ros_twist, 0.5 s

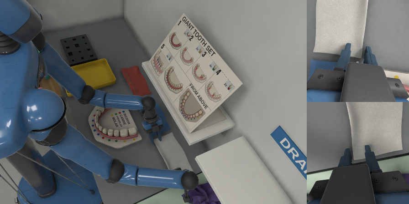R 543 -390 25, 5 39 -92, 100 3 7, 34. L 535 -171 26, 8 -51 -86, -100 -3 -7, 34. Base. Camera 163 -695 1252, 30 50 -81, 92 -38 10

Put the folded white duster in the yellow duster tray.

right_twist: {linear: {x: -0.013, y: 0.001, z: -0.007}, angular: {x: 0.01, y: 0.05, z: 0.00}}
right_gripper: {position: 0.026}
left_twist: {linear: {x: -0.013, y: -0.007, z: -0.010}, angular: {x: 0.29, y: 0.06, z: 0.01}}
left_gripper: {position: 0.026}
cmd_vel: {linear: {x: 0.000, y: 0.000}, angular: {z: 0.000}}
